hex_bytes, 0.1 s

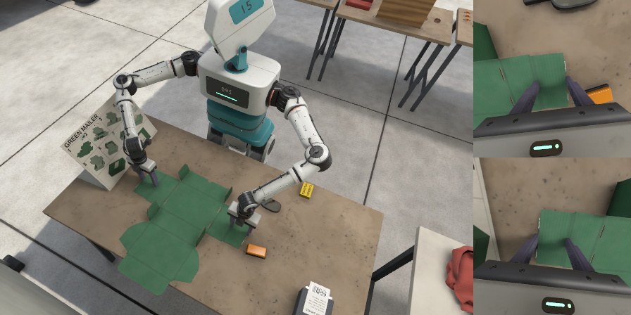R -371 1202 749, 5 100 -3, 88 -6 -48, 71. L 68 1202 513, -5 100 2, 88 5 -47, 71. Base. Camera 1220, 3 80 60, 100 -4 0

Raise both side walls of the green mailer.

80381A7AB80080080074B7FC7F07AB800800800741800800800
